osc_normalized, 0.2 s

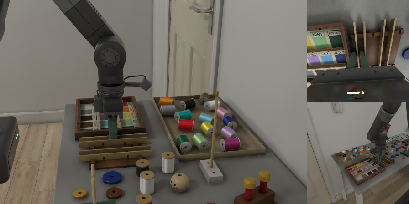R 443 -122 21, 0 0 -100, -4 -100 0, 14. Base. Camera 357 -985 471, 20 90 -38, 98 -22 1

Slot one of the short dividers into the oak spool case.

[0.000, 0.000, 0.000, 0.000, 0.000, 0.000, 1.00, 0.000, 0.000, 0.000]
